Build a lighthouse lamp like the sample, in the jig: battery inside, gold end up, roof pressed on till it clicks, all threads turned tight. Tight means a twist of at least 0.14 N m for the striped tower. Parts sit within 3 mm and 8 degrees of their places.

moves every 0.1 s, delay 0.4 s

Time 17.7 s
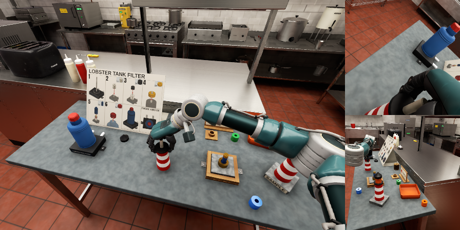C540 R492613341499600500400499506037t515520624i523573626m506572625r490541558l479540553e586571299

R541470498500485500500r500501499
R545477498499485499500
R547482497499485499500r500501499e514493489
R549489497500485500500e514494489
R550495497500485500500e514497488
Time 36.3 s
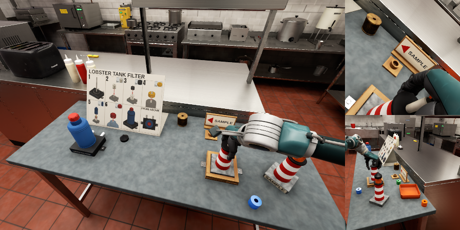C540 R552611336501600499494501600052t515514624i524581625m507581625r490540562l478540555e618555262

R500498501501461501500
R499499500500461501500
R499499500500459500500e494510518
R499499500501454500500
R499500499500449501500
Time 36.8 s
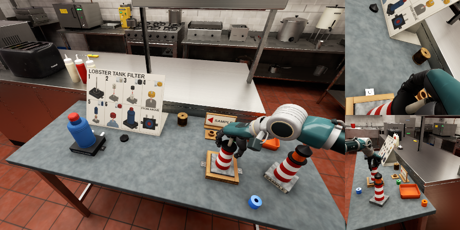C540 R552611337500600500433500574052t515514624i524581625m507581625r490540566l479539560e620554257

R499499500500446501500
R499499500500447501500
R499500499501454501500
R499500499501464500500
R499499499500480499500
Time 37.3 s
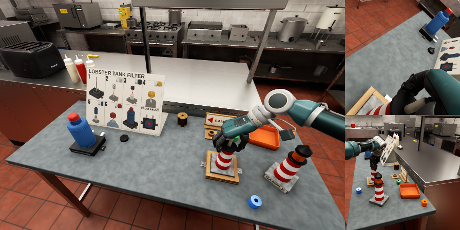C540 R552611337500600500401500490052t515514624i524581625m507581625r490540566l479539560e613559272

R499499499500493499500
hold
hold
hold
Ri500499500
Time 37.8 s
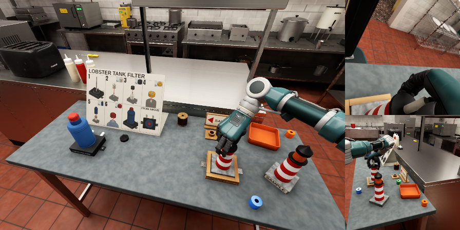C540 R552611337500600500419500441052t515514624i524581625m507581625r490540566l479539560e606561283

Rt500506500i500494500m500494500
R500500499500501500500t500512500i500488500m500488500
R500500499500502500500i500489500m500488500
Rt500501500i500501500m500501500
R500500499500501499500t501505499i499499499m499499498r500500498l500500498
R500500500500504499500t501512498i499496499m499496498r500500497e501497499
R499500499500515500500t501512498i499493499m500494498l501500497e508497490
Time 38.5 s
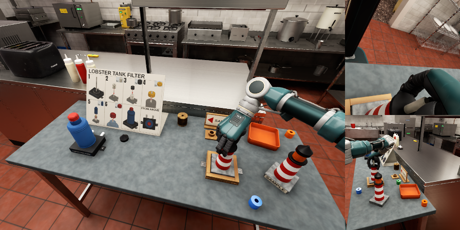C540 R552611337500600500419500442039t515520624i524574625m507575626r490540566l479539560e606561283

R499499498500528500500t501513497i499491498m500491498r500500497
R499499497500541499500t501513497i499490498r500500497l501501497
R499500497500550499500m500491498
R499499497500553500500t502514497i499492499r500500497l500500498e523494460
R499499497500553500500l500500498
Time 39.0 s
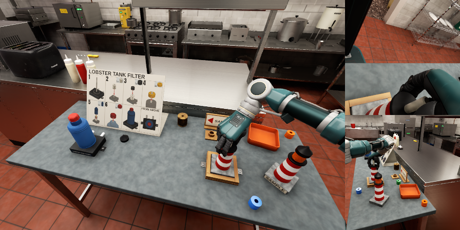C540 R553612337500600500411500455038t515522624i524574625m506575625r490540563l479539557e609561278

R498500497500549500500r500501497l500500498
R498500497501544499500
R498500498500541499500r500501498l500501499
R498500497500540499500
R498500497500540499500
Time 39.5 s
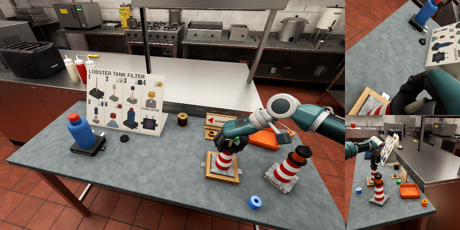C540 R553611337500600499410500543037t514522624i524574625m506575625r490540559l479540553e619558260

R498500498500541499500t503514497r500501499l500501499
R498501498499543499500
R498501499499546499500
R498501499499550499500e483500538
R498501499499553499500
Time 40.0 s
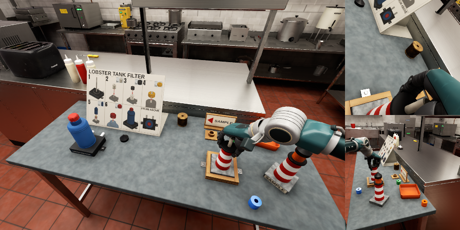C540 R552612336500600500463500593037t514522624i524574625m506575625r490541557l478541552e620558257

R498501499499548499500
R498501499499540498500e477501536
R499501498499533498500
R499501498499529499500t507514497r499501499
R499501498499524499500e485497519
